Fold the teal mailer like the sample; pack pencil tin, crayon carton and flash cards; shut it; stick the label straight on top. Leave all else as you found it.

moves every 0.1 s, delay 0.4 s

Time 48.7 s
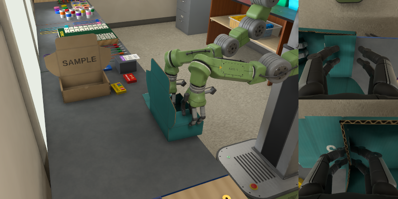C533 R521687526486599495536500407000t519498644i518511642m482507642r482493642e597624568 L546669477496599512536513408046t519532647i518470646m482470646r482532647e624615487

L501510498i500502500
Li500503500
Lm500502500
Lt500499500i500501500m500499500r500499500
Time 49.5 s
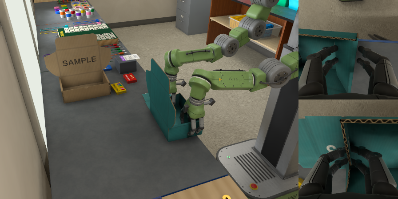C533 R521687526486599495536500407000t518498644i518511642m482507642r482493642e597624568 L546681477494598516536517408049t519532647i518467647m482466647r482532647e625620487

L493504496495501498500t500495500r500495500
L492503497495501499500t500495500r500495500
L495503498496501499500t500495500i500501500m500501500r500495500
L498503498t500500499r500495500
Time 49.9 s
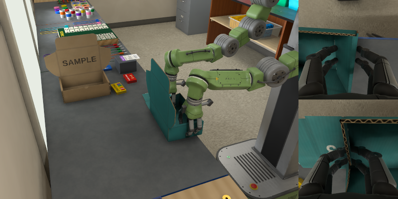C533 R521687526486599495536500407000t518498644i518511642m482507642r482493642e597624568 L545682476496599512535513407045t519526647i518466647m482465646r482527647e622619487

L499503499498500500500t500501500r500494500
Lt500491497i500513497m500513497r500489496
L500502500498500499500t500478491i500532490m500532490r500472486
L500502500t500468484i500546480m500546480r500459474
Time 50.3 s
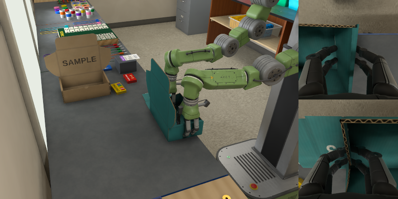C533 R521687526486599495536500407000t518498644i518511642m482507642r482493642e597624568 L542683474498600507533507406040t519521647i518465647m482464647r482522647e619617487

L499501501499500500500t500471483i500539481r500459473
L498501504499500500500t500475486i500525487m500524488r500464477
Lt500476487i500524488m500523489r500466478
L498500505
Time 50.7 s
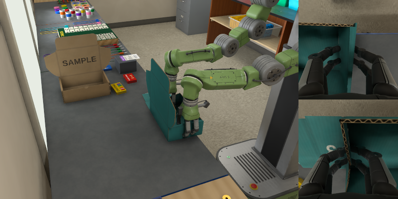C533 R521687526486599495536500407000t518497644i518511642m482507642r482493643e597624568 L543684473499600504534504406017t519514644i518480643m482480643r482513644e618617488

L499500504504500502500
L499500503511500504500m500524488r500466477
L499499501516500506500
L499499501517500507500
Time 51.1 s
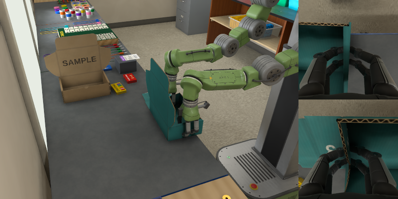C533 R521687527486599495536501407000t519496645i518510642m482507642r482492643e597624568 L543685472500600502534502406003t519507642i518488641m482488641r482507642e618617488

L499499501517500507500i500527485m500526486
L499498501517500506500
L499498501518501506500m500528484
L499499500518501506500t500479487i500530482m500529483
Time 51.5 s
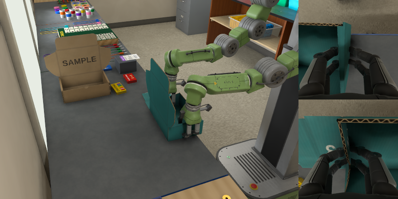C533 R521687527486599495536501407000t518496645i518510642m482507642r482492643e597624568 L543685472494598517534518408003t519506642i518487642m482487642r482506642e620618484

L499498501513500505500
L499498502507500503500t500481489i500533480m500532481r500469480
Lt500482489i500534479m500533480r500470481
hold
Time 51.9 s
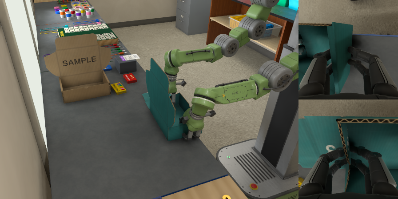C533 R521687527486599495536501407000t519496645i518510642m482507642r482492643e597624568 L543685471486591539531542414003t519504642i518485644m482484644r482505642e622619478

hold
L498499504498500499500i500534478m500534479
L498501504493500498500
L498503505490501497500
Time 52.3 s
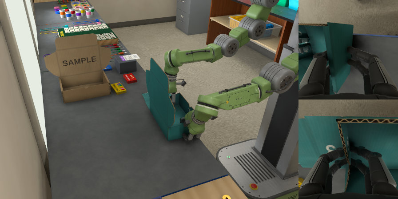C533 R521687527486599495536501407000t519496644i518510642m482507642r482492643e597624568 L543685471483587546530549418003t519503641i518484645m482483645r482505641e623619475

L498504505489501496500
L499507505489500496500
L499509505488500495500
L499512504488500495500
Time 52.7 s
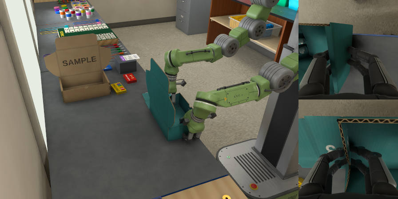C533 R521687527486599495536501407000t518496645i518510642m482507642r482492643e597624568 L543685471486591539531541414003t519503642i518484644m482484645r482505642e623619477

L499514504488500495500t500481487i500532481m500531481r500469478
L499517504488499495500
L499519504488499495500
L500521504487499494500i500530484m500530484r500470479
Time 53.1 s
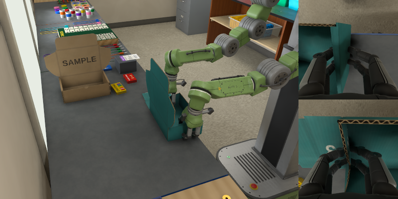C533 R521687527486599495536500407000t518496645i518510642m482507642r482492643e597624568 L543685471492597522532523408003t519504642i518485643m482485643r482504642e621618481

L500524504487499494500
L500524503491499495500
hold
hold
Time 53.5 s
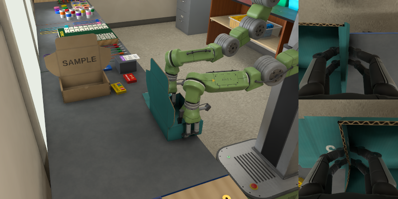C533 R521687527485599495536500407000t518496645i518510642m482507642r482492643e596624568 L543685472497600504533505406002t519505641i518486641m482486641r482504641e619618486

L501525501
hold
hold
hold
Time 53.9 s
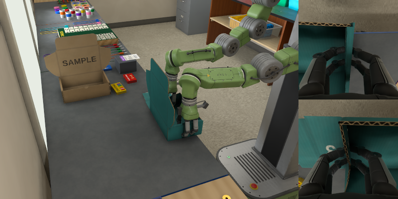C533 R521687527485599495536500407000t518496645i518510642m482507642r482492643e596624568 L543685472501600493534493406002t519506642i518488640m482487640r482505642e616617489

hold
hold
hold
L501526501
hold
Li500527487m500527487
L501527501
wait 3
L501527502497500497500
L502527502493500495500
L502526502491499495500
L502526502491499495500
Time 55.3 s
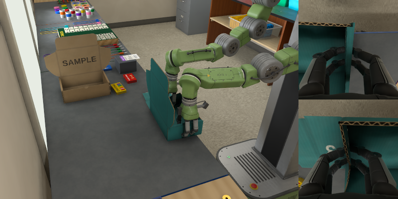C533 R522687527485599495536500407000t518496645i518510642m482507642r482492643e596624568 L543686472500600493533493406002t519506641i518488640m482487640r482505642e616617489

L503526501491499495500
L504526501491499494500
L504526501491499494500
L504526500492499495500r500466477
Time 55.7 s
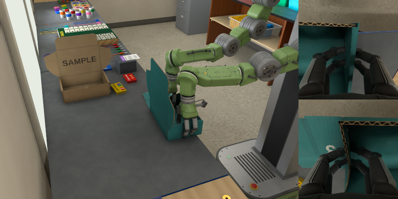C533 R521687527485599495536500407000t518496645i518510642m482507642r482492643e596624568 L543685472504599483533483407003t519507642i518488639m482488640r482506642e615616492

R501513500500500500500 L505526499495499496500
hold
hold
L505522498507499500500t500477487i500522491m500522491r500467479
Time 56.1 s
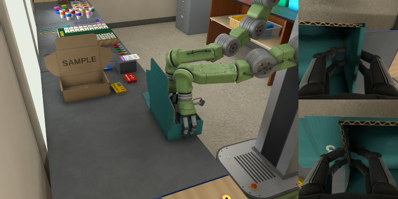C533 R521687527485599495536500407000t518497645i518510642m482507642r482492643e597624568 L542685473508595471532470410003t519509643i518489639m482489639r482508643e612615495

L505519497514499502500t500482492i500515496m500514496r500474486e513514487
L505515497518500504500t500489496i500506500m500506500r500483492
L504512498518500504500t499493498i500502502m500502502r500488495
L503509499518500504500t499496499i500499502m500499502r500492497
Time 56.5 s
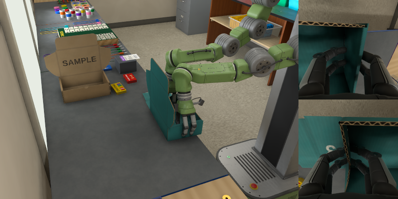C533 R521687527485599494536500407000t518497645i518510642m482507642r482492643e597624568 L542685473509595469532468411004t519509643i518489639m482489639r482508643e611614496

L502506499519500504500t500498500i500498502m500497502r500495499
L501502500519500505500t500500501i500497501m500497501r500498500
L500498501518500506500t500501501i500498501r500500501
L500498502511500504500i500498501m500498501r500501501
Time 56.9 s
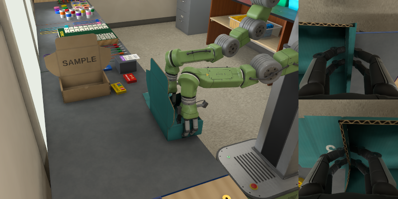C533 R521687527485599495536500407000t518497645i518510642m482507642r482492643e597624568 L543685472501600493533493406004t519507643i518487642m482486642r482507643e617618491

Lt500501500m500498501
L500500501501500500500t500497500i500502500m500502500r500496500
Lm500502500
L499501501i500502500r500496500
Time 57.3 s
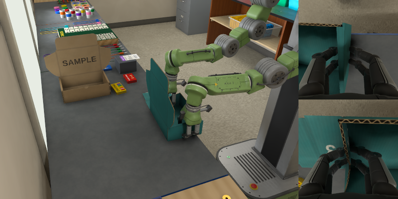C533 R521687527486599495536501407000t519496645i518510642m482507642r482492643e597624568 L543685472493598518533519408010t518509645i518483644m482482644r482508644e620619484

R502511501499500499500 Lr500497499
R502509501500500498500
R502508502500500498500
R502506502500500498500
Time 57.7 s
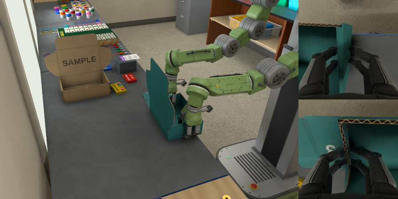C533 R521687527486599495536501407000t519496645i518510642m482507642r482492643e597624568 L543685472493598519533521408011t518509646i518482645m482481645r482508645e621619483

hold
Lt500498499r500498500
Rt501506496
Rt501509493
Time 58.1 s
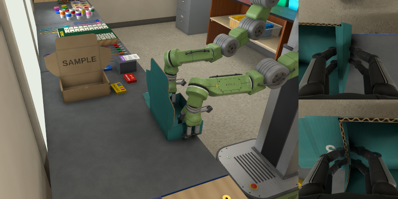C533 R521687527488599495536500407000t518496645i518510642m482507642r482492643e596624568 L543685472493598519533521408011t518509646i518482645m482481645r482508645e621619483

Rt501511491
R502504502501500499500t501513490
R502503502501500498500t501516490
R501502501501500497500t501517491
R501501501501500497500
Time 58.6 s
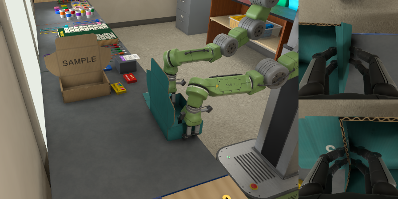C533 R521687527489599495536500407000t518496644i518509642m482507642r482492643e596623568 L543685472493598519533521408011t518509646i518482645m482481645r482508645e621619483

hold
hold
hold
Lt500491496i500513494m500513495r500488494
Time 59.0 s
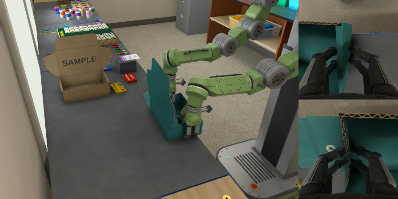C533 R521687527491600497536500407000t519496643i518509642m482507642r482493643e595622567 L543685472493598519533521408011t518509646i518482645m482481645r482508645e621619483

Lt500481490i500528485m500528486r500474484
Lt500473482i500538475m500538476r500463473
L500500502i500535477
Lt501475484m500534478r500466475
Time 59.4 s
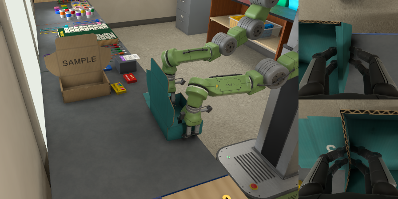C533 R521687527492600497536500407000t519497643i518510642m482507642r482492643e594622567 L543685472493598519533521408011t518509645i518482645m482481645r482508645e621619483

L500499503501500501500
L500499502504500502500
L500499501507500502500t500476485
L500499500508500503500
L501499500508500503500
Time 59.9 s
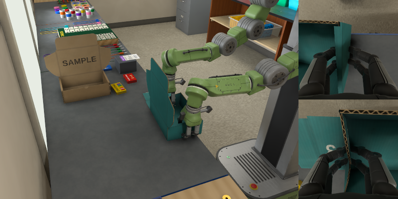C533 R521687527492600497536500407000t519497643i518510642m482507642r482492643e594622567 L543685472493598519533520408003t518506644i518486643m482486643r482505643e621619483

L501499500508500503500
L501499500508500503500m500536477
L500499501506500502500
Lt500477486i500537475m500537476r500467476
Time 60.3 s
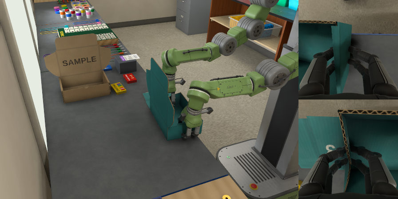C533 R521687527492600497536500407000t519497643i518510642m482507642r482492643e594622567 L543685472491596526532527409003t519505644i518486643m482485643r482505643e621619481

hold
hold
L501501502496500499500
L501503502491500497500
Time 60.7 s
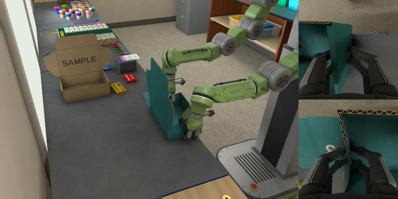C533 R521687527492600497536500407000t519497643i518510642m482507642r482492643e594622567 L543685472488593534531536412004t519505643i518485644m482484644r482505643e622619479

L501505503488500496500
L501507503488500495500
L502509502487499495500
L502512502487499495500
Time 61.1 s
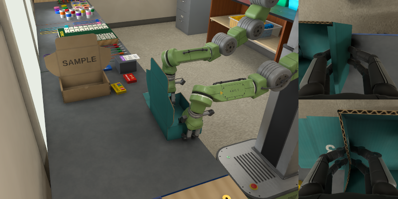C533 R521687527492600497536500407000t519497643i518510642m482507642r482492643e594622567 L543686472489595529531531410003t519505643i518485644m482485644r482504643e622619480

R501503500500500499500 L503514501486500494500t500476484i500533481m500533481r500466475
L503516501486500494500
L504518501486499494500
L505521501487499494500
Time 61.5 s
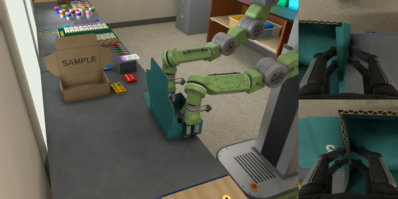C533 R522687528492600497536500407000t519497643i518510642m482507642r482492643e594622567 L543686472495599511533512406002t519505644i518487642m482486643r482504643e620619485

L505523500486499494500
L506525500487499494500i500530484m500531483
L506525498491499495500
hold
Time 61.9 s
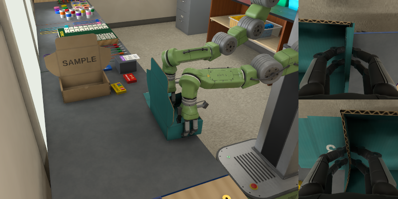C533 R522687528492600497536500407000t519497643i518510642m482507642r482492643e593621566 L542686473501600492533492406002t519506644i518488641m482487641r482505643e617618490

hold
L507525497497499496500
L507526497495499495500
L507527497493499495500
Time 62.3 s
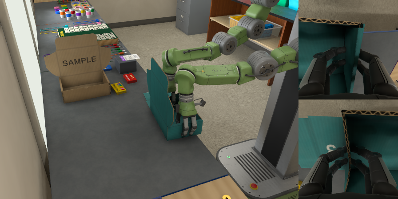C533 R522687528492600497536500407000t519497643i518510642m482507642r482492643e593621566 L542686473505597477533477408002t519507644i518489640m482488640r482507644e614616494

L508527497493499495500
L508528497493499495500t500472482i500528486m500529485r500462473
L508528496493499495500
L509528496493498495500
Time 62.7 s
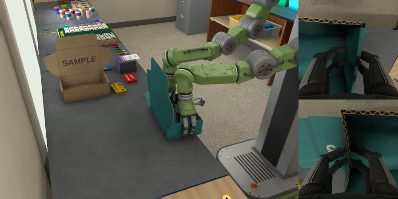C533 R522687528492600497536500407000t519497643i518510642m482507642r482492643e593621566 L542686473507596473532473409003t519508645i518489640m482488640r482507644e613616495

L509529496494498495500
L509529495496499495500
L509528495498499496500
Lm500527487r500460471
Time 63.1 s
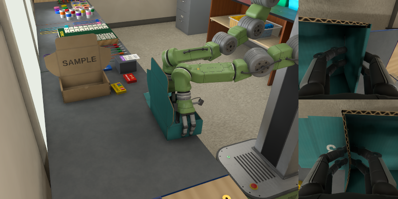C533 R522687528492600497536500407000t519497643i518510642m482507642r482492643e593621566 L542686474509593465531463412003t519509645i518490639m482489639r482509645e611615498

hold
hold
L509525494506498499500t500475486i500520493m500520493r500466479
L509522494512498501500t500480491i500512498m500512498r500473486
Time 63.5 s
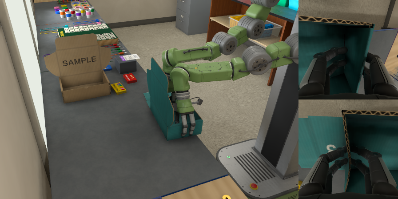C533 R522687528492600497536500407000t519497643i518510642m482507642r482492643e593621566 L542686474511591460530459414003t519510645i518491638m482490639r482510645e609613499

L508519494514499502500t500486494i500505501m500506501r500480491
L507516495514499502500t500489496i500502503m500502502r500485494
L506511496515499502500t500492497i500500502m500500502r500489496
L504506498515499503500t500494498i500499502m500499502r500492497
L503503499515500504500t500496499i500499501m500499501r500495498
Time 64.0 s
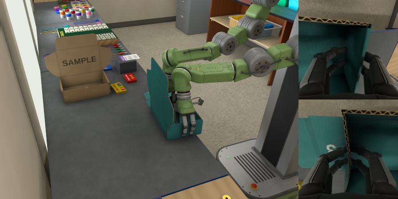C533 R522687528492600497536500407000t519497643i518510642m482507642r482492643e593621566 L542686474508594468532467411003t519510645i518491639m482489640r482509645e612615497

L502499500515500505500t500498500i500499501r500497499
Re499499499 L501496500515500505500t500499500r500498499e507505487
R501502500 L501494501514500505500m500501500r500498500
L500495501509500503500m500499500r500498499
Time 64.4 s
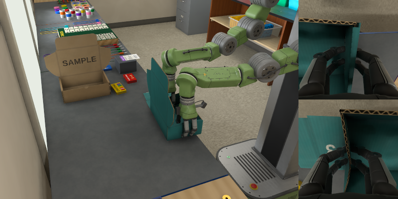C533 R522687528493600497536500407000t519497643i518510642m482507642r482493643e594622567 L543687473503599489533489406005t519507644i518486643m482485643r482506644e616617491

Li500500499r500498499
Lt500498499
Lt500498499
Li500501500r500498499
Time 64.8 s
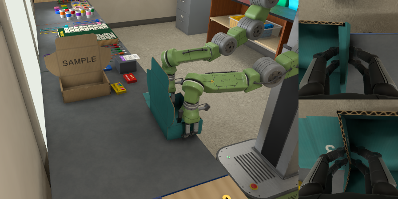C533 R521687527493600497536500407000t519497643i518510642m482507642r482492643e594621567 L543686473496599510533511406008t519508645i518484644m482484644r482507645e620619486

Lt500498499
hold
R502502500499500501500 Lt500497499m500502499r500496499
R502502500499500503500
